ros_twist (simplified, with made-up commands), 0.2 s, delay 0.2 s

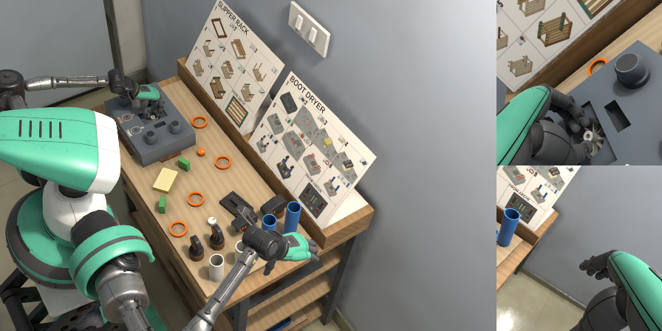R 431 -411 1105, 0 0 -100, 100 0 0, 96, tips 15 -12 123, 21 106 124, 4 106 125, -13 107 122, -28 104 102. L 473 434 850, 2 0 -100, -100 0 -2, 18, tips 15 -31 124, 24 -63 125, 6 -64 125, -10 -40 64, -22 -40 57. Base. Camera -104 -943 2378, 38 51 -77, 84 -54 5

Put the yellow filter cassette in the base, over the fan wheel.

right_twist: {linear: {x: 0.000, y: 0.000, z: 0.000}, angular: {x: 0.00, y: 0.00, z: 0.00}}
right_gripper: {position: 0.096}
right_thumb: {thumb_x: 0.000, thumb_y: 0.000, thumb_z: 0.000}
right_index: {index_x: 0.000, index_y: 0.000, index_z: 0.000}
right_middle: {middle_x: 0.000, middle_y: 0.000, middle_z: 0.000}
right_ring: {ring_x: 0.000, ring_y: 0.000, ring_z: 0.000}
right_little: {little_x: 0.000, little_y: 0.000, little_z: 0.000}
left_twist: {linear: {x: -0.014, y: -0.025, z: 0.089}, angular: {x: 0.00, y: 0.00, z: -0.17}}
left_gripper: {position: 0.047}
left_thumb: {thumb_x: 0.000, thumb_y: 0.059, thumb_z: -0.004}
left_index: {index_x: 0.000, index_y: -0.060, index_z: 0.000}
left_middle: {middle_x: 0.000, middle_y: -0.055, middle_z: 0.000}
left_ring: {ring_x: 0.000, ring_y: 0.000, ring_z: 0.000}
left_little: {little_x: 0.000, little_y: 0.000, little_z: 0.000}
cmd_vel: {linear: {x: 0.000, y: 0.000}, angular: {z: 0.00}}
